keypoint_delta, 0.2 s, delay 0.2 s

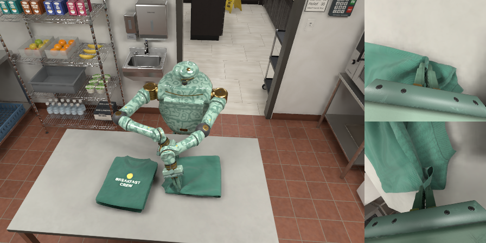R -45 1248 1079, 52 85 -8, -84 52 13, 4. L -30 1251 852, 27 85 -44, -95 31 2, 6. Base. Camera 1297, 0 66 75, 100 0 0

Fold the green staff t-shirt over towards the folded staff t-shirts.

R487506501498500499506496498 L495503508492498492484502492 B500500500
